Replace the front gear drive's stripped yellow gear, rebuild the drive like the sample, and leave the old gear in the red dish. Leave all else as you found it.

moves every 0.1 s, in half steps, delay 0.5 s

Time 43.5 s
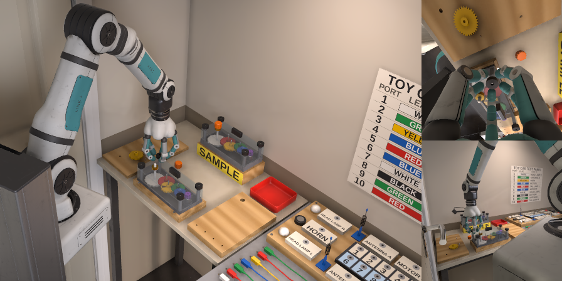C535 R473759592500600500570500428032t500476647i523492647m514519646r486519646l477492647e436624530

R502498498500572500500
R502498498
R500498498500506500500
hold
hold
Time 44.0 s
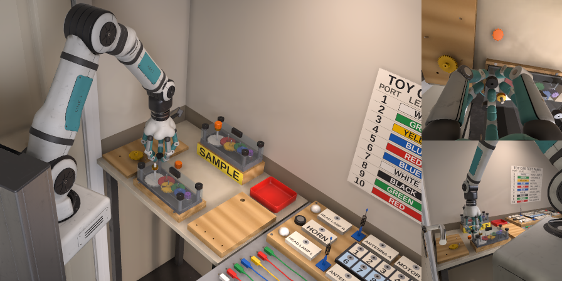C535 R473759592500600500488500401032t500476647i523492647m514519646r486519646l477492647e436624530

R502500498500496500500t500501500i499501500l501500500
R502500498500494500500t500505500i495502500m498497501r502498501l505501500
R500500498500494500500t500506500r502497501l505502500
R500500498500492500500t500506499i494502499m497496500r503496500l505502499
R500500498502486500500t500504500i495502500m496495500r503495500l505502500
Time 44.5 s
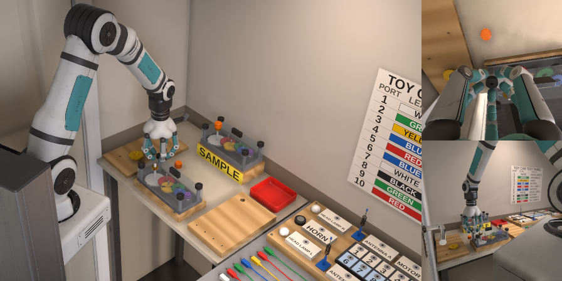C535 R473759592500600500465500406032t500476647i523492647m514519646r486519646l477492647e436624530

R500500498502478500500t500502498i496501498m497497498r502497498l503501498
R499500496500448500500t500505497i492502496m496494496r504495496l507502496
R499500496500416500500t500507496i489502493m495492494r506493494l510503494
R502498498500402500500t500508496i488502493m495491494r507492494l511504494
R502498498500398500500t500509496i487503493m494490494l512504494
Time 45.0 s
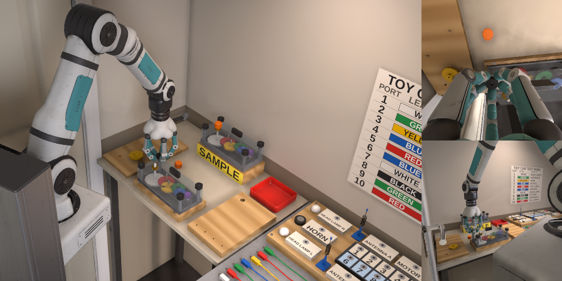C535 R473759592500600500472500404023t500482647i519494647m512516647r488516647l482494647e436624530

R500496498500398500500t500510495i486503492m493489493r509490493l514505492
R500496498500400500500
R502498498500400500500
R502496498500398500500l513504492
R502496498500398500500
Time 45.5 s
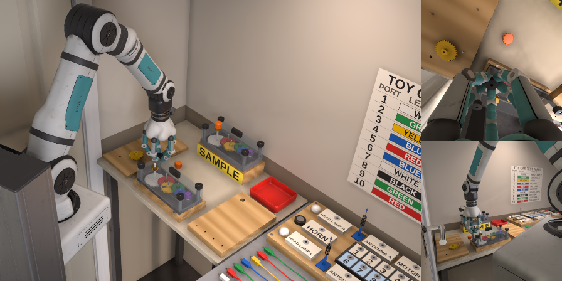C535 R473760592500600500537500407019t500483646i517495646m510514646r489514645l483495646e436624530

R502496498500400500500
R500496498500400500500
R500496498500400500500
R500496498500398500500
R502496498500398500500
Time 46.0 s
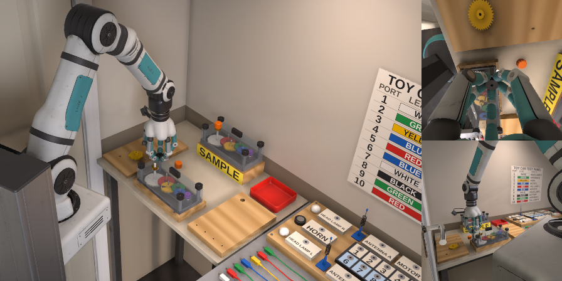C535 R473760592500600500599500488019t500483646i517494646m510514646r489514645l484495646e436624530

R502496498500400500500r509491494l514503493
R500498498500400500500
R500498498500398500500
R500496498500398500500
R500496498500400500500
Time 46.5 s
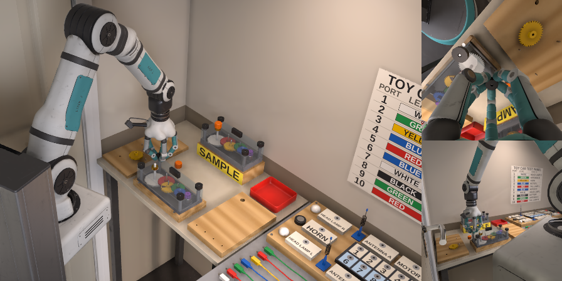C535 R473760592500600500566500575019t500483646i517494646m510514646r489514645l484495646e436624530

R500496498500400500500
R500496498500400500500
R500496498500398500500
R500496498500398500500
R500496498500400500500
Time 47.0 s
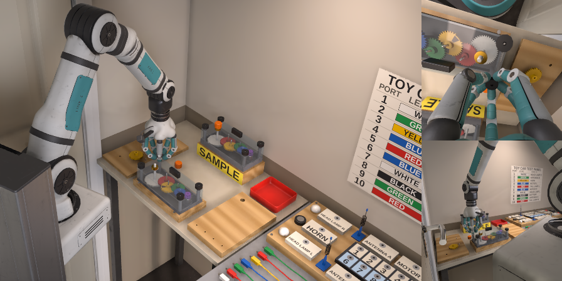C535 R473760592500600500486500599019t500483646i517494646m510514646r489514646l484495646e436624530

R500496498500400500500
R500496498500398500500
R500496498500398500500
R500496498500400502500
R500496498500400502500
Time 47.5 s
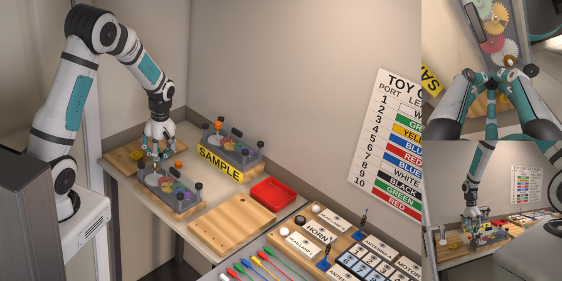C535 R473760592500600500407501536019t500483646i517494646m510514646r489514646l484495646e436624530

R500496498500408500500
R500496498500446500500
hold
R502496498502498500500t500508496i488502494m495491495r508493495l512502493
Rt500506496i490502495m497493496r506495496l510501494
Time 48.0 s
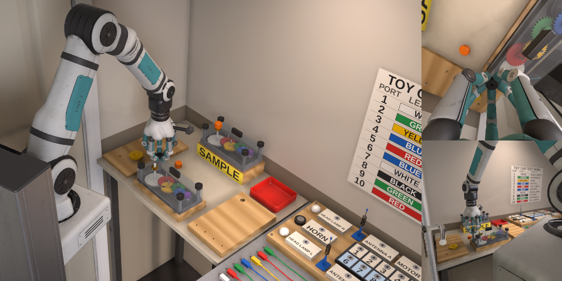C535 R473760592500600500412500452019t500483646i517494646m510514646r489514646l484495646e436624530

Rt500506497
R500498498m496493496l510501495
Rt500505498i493501497m497495498r504496498l507501497
R500496498500502500500t500501499i498500499m499499499r501499499l502500499
R500496498500504500500t500500499i501500500m500501500r500501500l499500500
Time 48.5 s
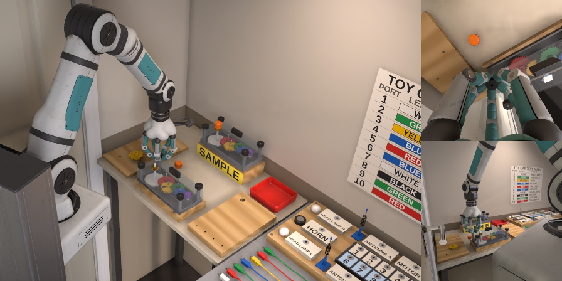C535 R473759592500600500434500425019t500483646i517494646m511514646r489515646l484495646e436624530

R500498498500508500500t500499500
R502498498500518500500m500501500r500501500
R501498496500552500500t500499500i501500500m501501500r499501500l499499500
R499498496500584500500t500497500i503499500m502503500r498503500l497498500
R500498498500598500500t500497500l497498500
R500498498500602500500t500497500r499501500
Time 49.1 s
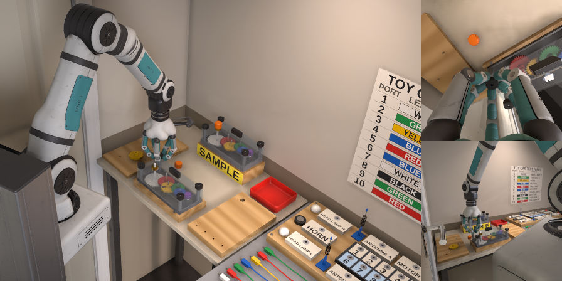C535 R473759592500600500432500427022t500482646i519494647m512515646r489516646l482494646e436624530

R502498498500602500500t500498500i502499500r499501500
R502498498500600500500t500498500m501501500r499501500l499500500
R500498498500600500500l499500500
R500498498500602500500i501500500m500501500l499500500
R500498498502602500500
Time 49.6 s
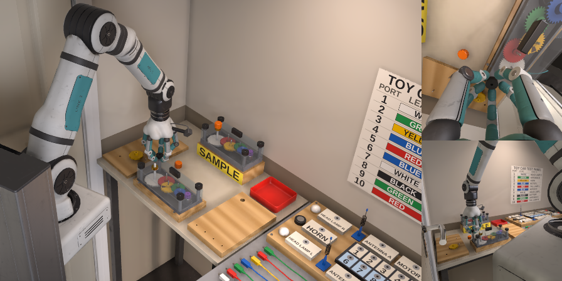C535 R473759592500600500401500484028t500478646i521493647m514518646r487518646l479493646e436624530

R502498498502600500500t500499500m500501500
R502496498500600502500l499500500
R500498498500602502500
R500498498500602500500
R500498498500600500500
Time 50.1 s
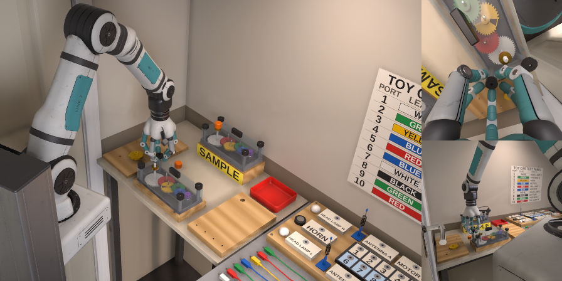C535 R473759592501600500439500579031t500476646i523492647m514519646r486519646l478493646e436624530

R502498498500600500500
R502498498500600500500
R500498498500600500500
R500498498500602500500
R500498498500602500500
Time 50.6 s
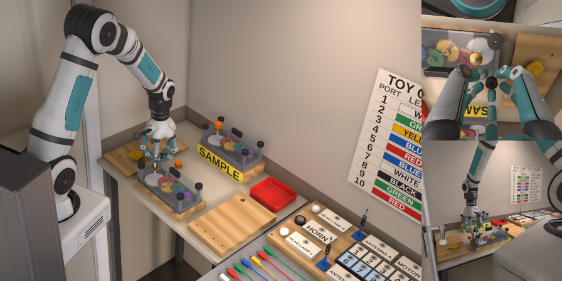C535 R473759592500600500521500598032t500475646i523492647m514520646r486519646l477493646e436624530

R502498498502600500500
R502498498502590500500
R499498496500554500500
R499498496500518500500
hold
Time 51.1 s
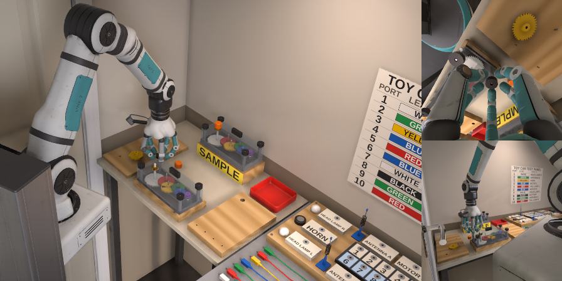C535 R473759592500600499592500538032t500475646i523492647m514520646r486519646l477493646e436624530

hold
R500498498500498500500t500501500i498501500m499499500r500499500l501500500
R500498500500496500500t500504500i495502500m497496500r502497500l504501500
R502500500500492500500
R502500498500490500500t500504500i495502500m497496500r502497500l504501500
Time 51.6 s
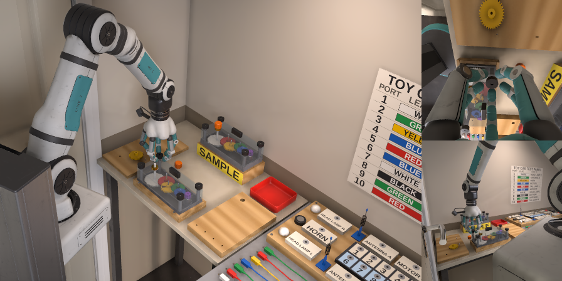C535 R473759592500600500599500486032t500475646i523492647m514520646r486519646l477493646e436624530

R500500498500488500500t500504500i495501500m497496500r502497500l504501500
R500500498500478500500t500504500r502497500l504501500
R502500498500446500500t500500499i497501499m499498499r501499500l502501499
R501500496500416500500t500503498i492502495m496494496r504495496l507503496
R499500496500402502500t500508496i486504492m493490493r508491493l512505493
R500498498500400502500t500509495i484504491m492489492r508490492l514505492
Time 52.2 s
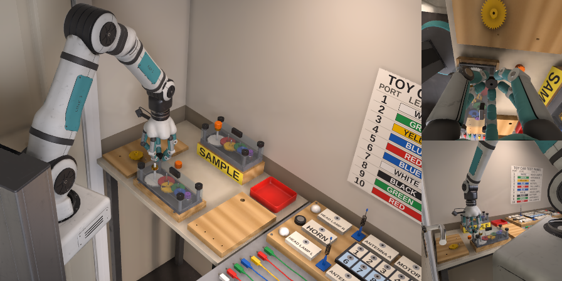C535 R473759592500600500600500492024t500480646i518494647m511516647r488516646l480494646e436624530

R502498498500400500500r508490493
R502498498500398500500
R500496498500398500500i485503492r508491494
R500496498500400500500
R500496498502400500500
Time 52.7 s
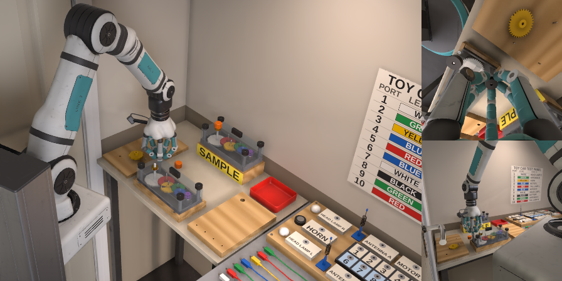C535 R473759592500600500583500556019t500482646i517496646m510514646r489514645l482494646e436624530

R502496498502398500500
R502496498500398500500
R500496498500400500500
R500498498500400500500i485502491
R500498498500400500500
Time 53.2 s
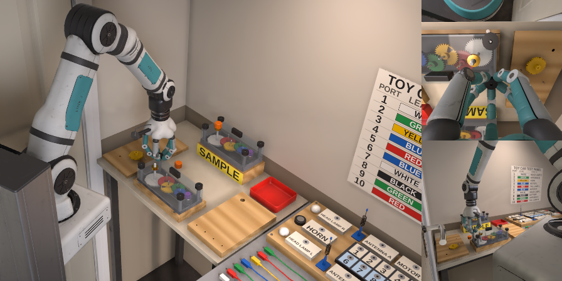C535 R473759592500600499511501599018t500482645i517496646m510513645r489514645l483494646e436624530

R500498498500400500500
R500498498500398500500
R500498498500398500500
R500498498502400500500
R500498498502400500500i485502492m492491494r508492494l514503492
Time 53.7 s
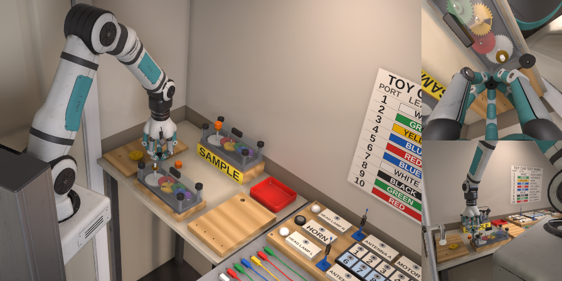C535 R473759592500600500424500565018t500482645i516495646m510513645r489514645l482495646e436624530

R502498498500400500500
R500498498500416500500
R500494498500454500500
R500490498
R502490498l513502493
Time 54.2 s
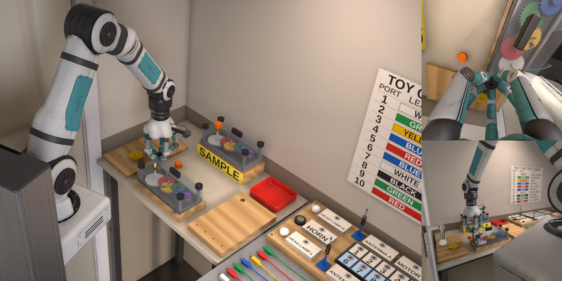C535 R473759592500600500406500466018t500482645i516495646m510513645r490514645l483495646e436624530

R502492498
hold
hold
R500484500500502500500
R499470506500512500500
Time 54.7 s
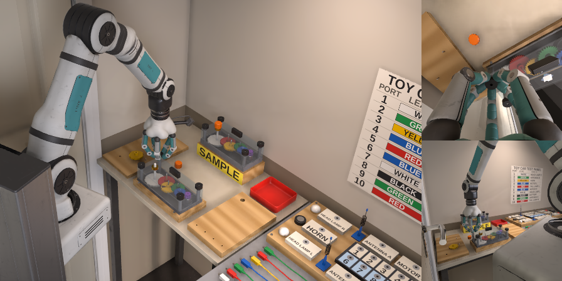C535 R473758592500600500433500425018t500482645i516495646m510513645r490514645l483495646e436624529

R496474519500546500500
R492488530500580500500
R494500536500594500500m492492494l514501493
R493506534500594500500
R493508532502594500500
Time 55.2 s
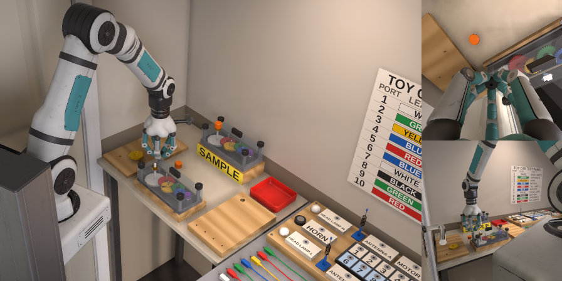C535 R473755593500600500432500427018t500482645i516495646m510513645r490514645l483494646e435623528

R495510532502596500500
R494512530500598500500
R494516530500598500500
R494518530502598500500
R494518530502600500500
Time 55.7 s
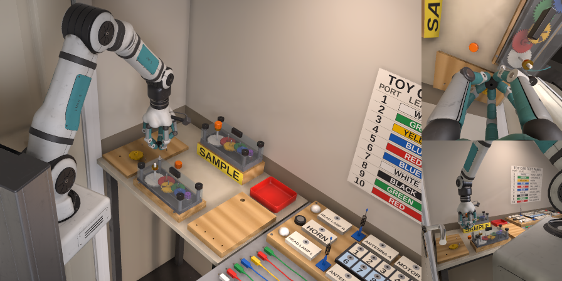C535 R471754602500600499400500495018t500482645i516495646m510513645r490514645l483494646e435626533

R494520528502600502500
R495524524502600502500
R497526521500600500500
R497528521500600500500
R498532517502600500500
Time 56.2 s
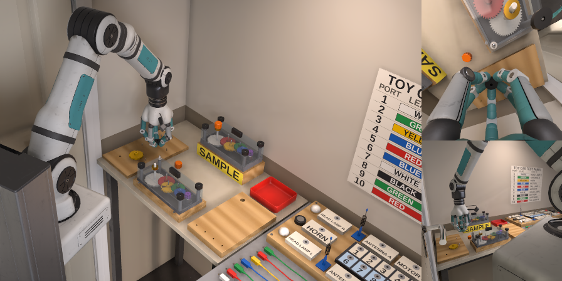C535 R469759611501600500437501578018t500482645i516495646m510513645r490514645l483494646e436631541

R499536513502600500500
R499538506500588502500
R500536502500552502500
R500528500502520500500i484501491r507492494l514502492
R500514498
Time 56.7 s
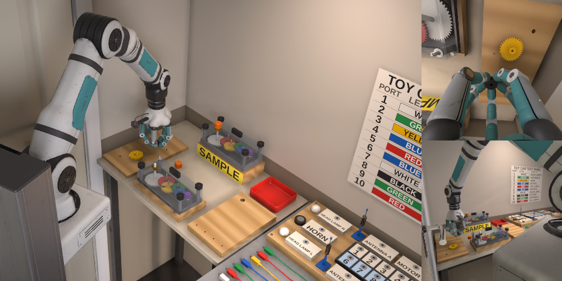C535 R468766618500600500527500596018t500482645i516495646m510513645r490514645l483494646e437637548

hold
hold
R502498498500500500500t500505498i490501495m495495497r505495497l509502496
Rt500501499i497500499m499499499r501499499l502500499
Rt500499500i501500500m500501500r500501500l499500500
